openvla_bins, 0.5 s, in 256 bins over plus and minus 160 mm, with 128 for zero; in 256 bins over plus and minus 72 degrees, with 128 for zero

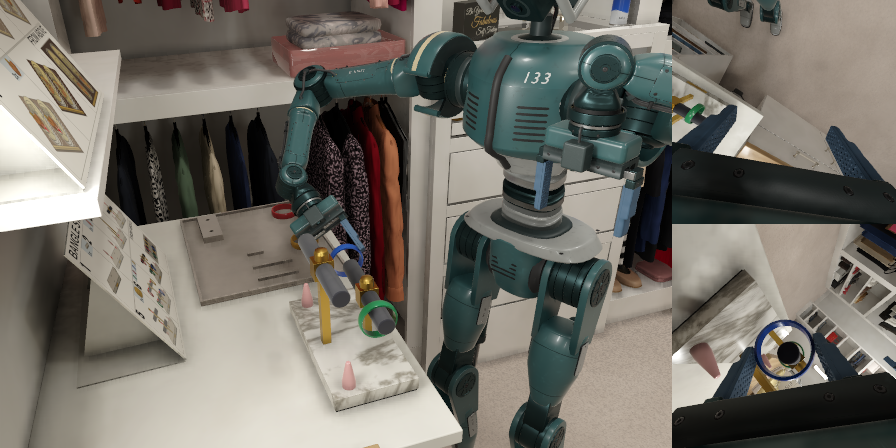R 16 67 1176, 54 76 -36, 81 -59 -3, 69. L 344 -16 819, 4 89 46, 64 33 -69, 110. Base. Camera 710, -4 -89 -46

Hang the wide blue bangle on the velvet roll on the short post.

130 130 124 128 128 128 137 128 128 128 128 128 128 255 128 128 128
